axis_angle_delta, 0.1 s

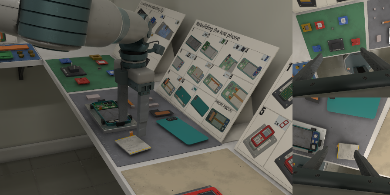R 552 -348 878, 1 1 -100, 16 -99 -1, 88. L 554 246 1074, 0 0 -100, 0 -100 0, 128. Base. Camera 228 -1166 1314, 38 85 -38, 92 -39 4

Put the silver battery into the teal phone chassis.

right position: -0.6 -2.8 -1.3; rotation: -0.25 0.05 0.97 1.9
left position: 0.0 0.0 0.0
base: 0.0 0.0 0.0
